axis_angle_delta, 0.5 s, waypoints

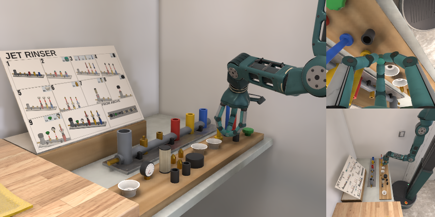R 418 -17 47, 12 10 -99, -64 77 0, 11, tips 0 -14 151, 12 7 151, -12 7 151. Base. Camera -339 673 382, 84 -48 -25, -50 -87 0

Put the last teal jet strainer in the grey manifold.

position: -1.0 -3.1 5.5; rotation: -0.29 0.31 -0.90 3.0; gripper: 1.5; thumb: 0.0 2.2 -1.4; index: -2.9 -1.7 -2.3; middle: 2.9 -1.7 -2.3
base: 0.0 0.0 0.0
